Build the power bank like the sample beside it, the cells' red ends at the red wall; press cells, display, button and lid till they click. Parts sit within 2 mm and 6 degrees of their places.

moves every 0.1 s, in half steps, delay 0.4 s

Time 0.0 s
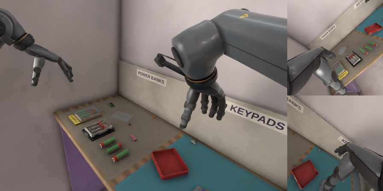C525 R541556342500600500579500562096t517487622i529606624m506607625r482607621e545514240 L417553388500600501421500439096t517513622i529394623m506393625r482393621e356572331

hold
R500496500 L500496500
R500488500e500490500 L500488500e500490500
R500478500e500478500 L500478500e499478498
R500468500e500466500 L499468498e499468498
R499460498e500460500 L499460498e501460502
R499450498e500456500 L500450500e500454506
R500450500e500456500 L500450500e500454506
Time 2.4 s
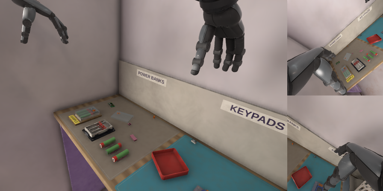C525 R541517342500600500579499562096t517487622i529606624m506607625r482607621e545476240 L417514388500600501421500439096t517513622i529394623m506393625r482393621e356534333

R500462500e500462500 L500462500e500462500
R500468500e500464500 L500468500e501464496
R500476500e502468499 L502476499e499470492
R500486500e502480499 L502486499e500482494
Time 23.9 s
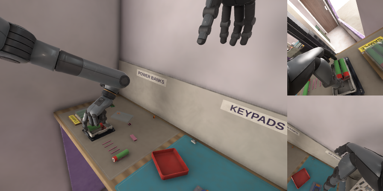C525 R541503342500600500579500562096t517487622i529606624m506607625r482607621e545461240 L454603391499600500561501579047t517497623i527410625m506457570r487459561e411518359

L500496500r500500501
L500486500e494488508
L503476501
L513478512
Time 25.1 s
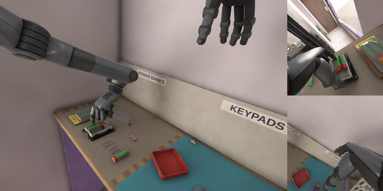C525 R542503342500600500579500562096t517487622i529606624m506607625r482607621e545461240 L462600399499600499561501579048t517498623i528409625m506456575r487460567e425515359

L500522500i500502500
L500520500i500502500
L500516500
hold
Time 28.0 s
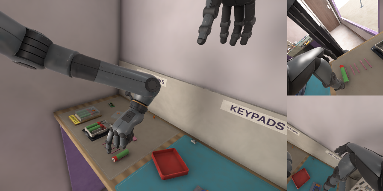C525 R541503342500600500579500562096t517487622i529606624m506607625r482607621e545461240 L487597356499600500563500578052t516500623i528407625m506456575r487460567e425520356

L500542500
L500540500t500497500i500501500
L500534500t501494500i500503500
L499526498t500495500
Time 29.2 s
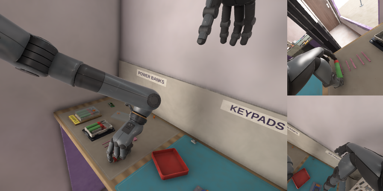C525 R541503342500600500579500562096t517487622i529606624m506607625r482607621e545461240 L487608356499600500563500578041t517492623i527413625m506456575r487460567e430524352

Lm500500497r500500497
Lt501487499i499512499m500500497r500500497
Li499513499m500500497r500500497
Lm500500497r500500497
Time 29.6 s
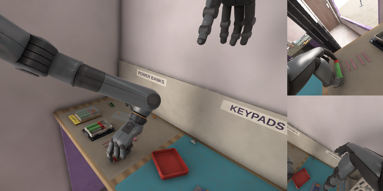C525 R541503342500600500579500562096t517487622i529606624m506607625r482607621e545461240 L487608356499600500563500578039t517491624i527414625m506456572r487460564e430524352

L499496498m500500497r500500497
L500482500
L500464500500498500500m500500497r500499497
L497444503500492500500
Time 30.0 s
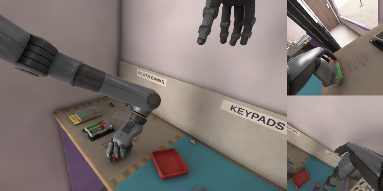C525 R541503342500600500579500562096t517487622i529606624m506607625r482607621e545461240 L487608356499600500563500578038t516490623i527415625m506456569r487460561e430524352

L492434507500482500500m500500497
L486452514500462500500m500499498r500499499
L481478519501444502500
L478492523499436503500e442494510
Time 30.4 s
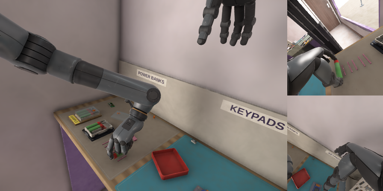C525 R541503342500600500579500562096t517487622i529606624m506607625r482607621e545461240 L487601357500600500561500579038t516490623i527415625m506456566r487459558e426522354

L477494525498432501500e436492510
L477494525500432500500
L475492524500432500500
L474492522500432500500
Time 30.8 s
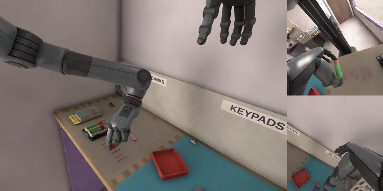C525 R541503342500600500579500562096t517487622i529606624m506607625r482607621e545461240 L483594361499600500523500597039t516490623i527415625m506455564r487458557e415520358

L476492523500432500500
L476492523500430500500
L476494523502430499500
L476496523502432499500
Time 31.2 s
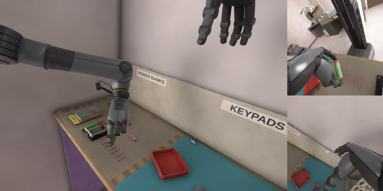C525 R541503342500600500579500562096t517487622i529606624m506607625r482607621e545461240 L478593366499600500478500598039t516490623i527415625m506455564r487458557e399518358

L476498523500432500500t503487499r500499500
L476500523500432500500
L476502523500432500500
L476504523500432500500
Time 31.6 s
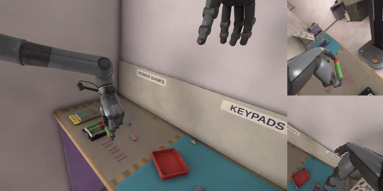C525 R541503342500600500579500562096t517487622i529606624m506607625r482607621e545461240 L473592371499600500432499574039t516490623i527415625m506455564r487458557e383516355

L476506523500432500500
L476506523502432499500
L476506521502430499500
L478506521500432500500
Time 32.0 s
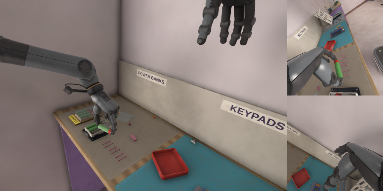C525 R541503342500600500579500562096t517487622i529606624m506607625r482607621e545461240 L468592376499600500405499531039t517490623i527415625m506455564r486457557e371512351

L478506523500432500500
L476508523501430502500
L476508523503430501500
L478508523503436501500
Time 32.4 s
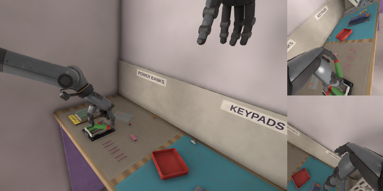C525 R541503342500600500579500562096t517487622i529606624m506607625r482607621e545461240 L463593381500600499402500481039t517490623i527415625m506455564r486457557e363515343

L481506519501444502500
L486506514501460502500
L492504507501476502500
L497504503501488502500
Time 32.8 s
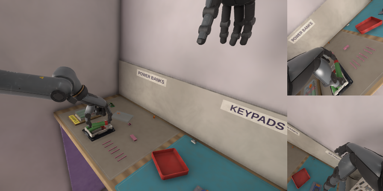C525 R541503342500600500579500562096t517487622i529606624m506607625r482607621e545461240 L458595386500600500423500436039t517490623i527415625m506455564r486457557e363529326

hold
hold
hold
hold
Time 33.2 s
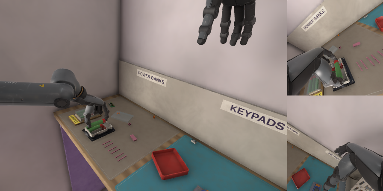C525 R541503342500600500579500562096t517487622i529606624m506607625r482607621e545461240 L456595388500600500438500422039t517490623i527415625m506455564r486457557e366535320

L499516498
L497530499
L499532498
L500526500
L500520500
L500514500t501491500i499509500
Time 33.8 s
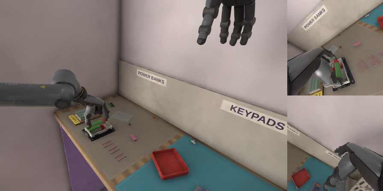C525 R541503342500600500579499562096t517487622i529606624m506607625r482607621e545461240 L456598388499600500438500422039t517490623i527415625m506455564r486457557e367536319

L500508500t501497500i500503500
Lt500501500i500499500
Lt500501500i500499500
Lt500502500i500498500
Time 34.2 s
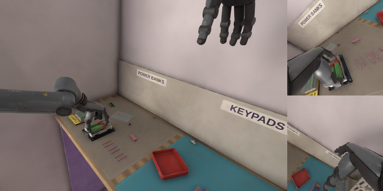C525 R541503342500600500579500562096t517487622i529606624m506607625r482607621e545461240 L456603388499600500438500422039t517490623i527415625m506455564r486457557e368537319

Lt500502500i500498500
Lt500503500i500496500
Li500497500
Lt500504500i500499500m500501504r500501503
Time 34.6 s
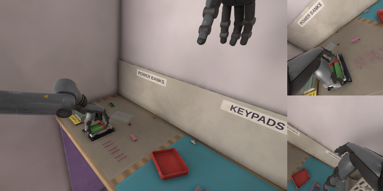C525 R541503342500600500579500562096t517487622i529606624m506607625r482607621e545461240 L456604388500600500438500422045t517494624i528410625m506455564r486457557e368538319

Lm500500506r500502506
Lm500500506r500503507
Lm500500506r500501506
Lm500501505r500500504
Lm500501504
hold
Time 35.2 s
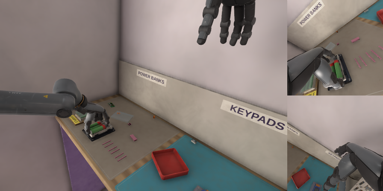C525 R541503342500600500579500562096t517487622i529606624m506607625r482607621e545461240 L456604388500600500438500422048t517497624i528410625m506455569r487459562e368538319

L500496500r500500501
L500486500m500500501
L497478497
L486480486
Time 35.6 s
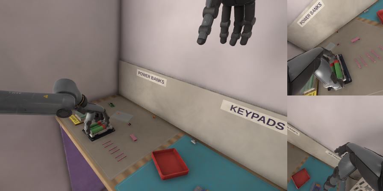C525 R541503342500600500579500562096t517487622i529606624m506607625r482607621e545461240 L456604388500600500438500422048t517497624i528410625m506456574r487459566e368538319

L474486475
L467494467
L467498467
L477506478
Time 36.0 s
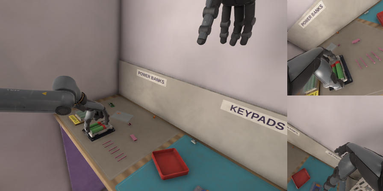C525 R541503342500600500579500562096t517487622i529606624m506607625r482607621e545461240 L455600387500600500438500422048t517497624i528410625m506456575r487459567e366536318

L490514491
L497520497
L500520500
L497524499
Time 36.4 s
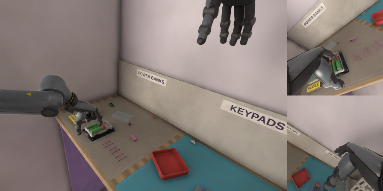C525 R541503341500600500579499562096t517487622i529606624m506607625r482607621e545461240 L449600381500600500438500422048t517497624i528410625m506456575r487459567e360534312

L497524499
hold
hold
L500518500
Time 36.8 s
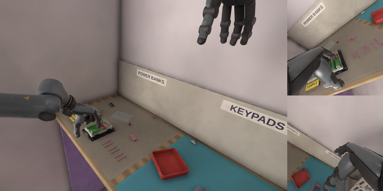C525 R541503341500600500579499562096t517487622i529606624m506607625r482607621e545461240 L449602381501600502438502422048t517497624i528410625m506456575r487459567e361535311

hold
L497516499
L497510499
L498502501
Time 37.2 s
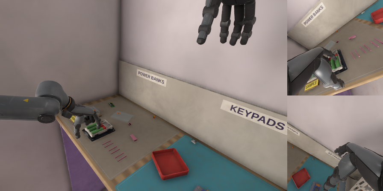C525 R541503341501600500579499562096t517487622i529606624m506607625r482607621e545461240 L449603381502600502438503422048t517497624i527410625m506456575r487459567e361535310

L500488500
L500472500
L502468499499500503500
L500478500
L500488500
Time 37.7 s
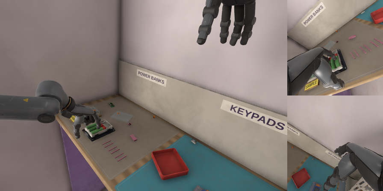C525 R541503342500600500579499562096t517487622i529606624m506607625r482607621e545462240 L448603381501600501438501422048t517497624i528409625m506456575r487459567e360535311

hold
hold
hold
hold
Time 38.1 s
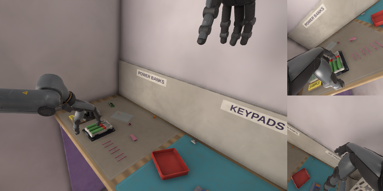C525 R541503341500600500579499562096t517487622i529606624m506607625r482607621e545461240 L448597381499600500438500422048t517497624i528410625m506456575r487459567e359533312

hold
L500498500
R500498500e498506501 L500498500e495506504
Re498512501 Le492512507
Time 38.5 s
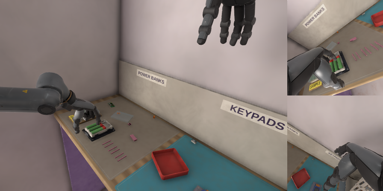C525 R541503342500600500579500562096t517487622i529606624m506607625r482607621e545461240 L448597381499600500438499422048t517497624i528410625m506456575r487459567e359533312

Re498516501 Le491518505
Re496516501 Le493520505
Re496518501 Le492522507
Re496520501 Le490526508
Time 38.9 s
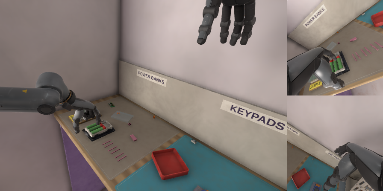C525 R541503342500600500579499562096t517487622i529606624m506607625r482607621e544463240 L448597381499600500438500422048t517497624i528410625m506456575r487459567e358535313

Re494524502 Le492528507
Re494524502 L500498500e493528509
R500498500e493524505 Le493528509
Re493524505 Le493530509
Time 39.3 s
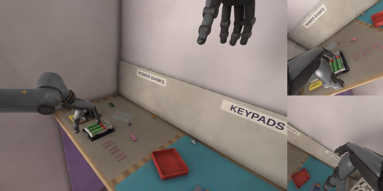C525 R541503342500600500579499562096t517487622i529606624m506607625r482607621e544467240 L448597381499600500438500422048t517497624i528410625m506456575r487459567e357539314

Re492524503 Le493530511
R500500500e492524503 Le493532511
Re491526505 L500500500e495532510
Re491524505 Le495532510
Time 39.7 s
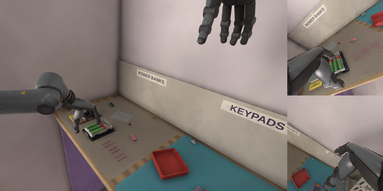C525 R541503342500600500579500562096t517487622i529606624m506607625r482607621e543472241 L448597381499600500438500421048t517497624i528410625m506456575r487459567e355546316

Re491522505 Le496530512
Re493520505 Le497526510
Re495516504 L500500500e498522507
Re494512502 Le500518506
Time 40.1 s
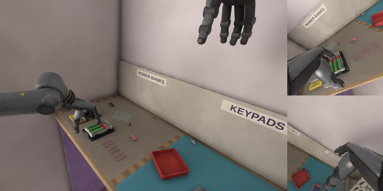C525 R541503342500600500579500562096t517487622i529606624m506607625r482607621e541477242 L448597381499600500438500421048t517497624i528410625m506456575r487459567e354553318

R500502500 L500502500
Re498508501 Le499508504
hold
hold
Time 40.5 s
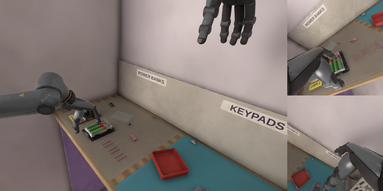C525 R541503342500600500579500562096t517487622i529606624m506607625r482607621e539481242 L448597381499600500438500421048t517497624i528410625m506456575r487459567e353558320

hold
hold
hold
Lt500503500i500497500
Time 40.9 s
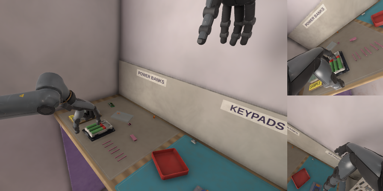C525 R541503342500600500579499562096t517487622i529606624m506607625r482607621e539482243 L448597381499600500438500421048t517497624i528410625m506456575r487459567e353559320

Lt500508500i501492500
Lt500512499i501487499
Lt500512498i501488498
hold
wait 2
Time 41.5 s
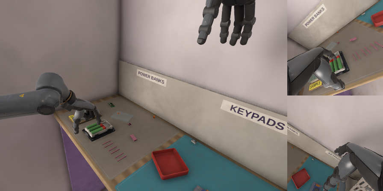C525 R541503342500600500579499562096t517487622i529606624m506607625r482607621e539482243 L448597381499600500438500421059t516505623i528401625m506456575r487459567e353559320

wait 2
L502498512500494500500t500489502i499509502
L504496528500484500500t500484501i498515502
L504492554500470500500t501483496i499516498
L506490576500458500500t501486491i499512495
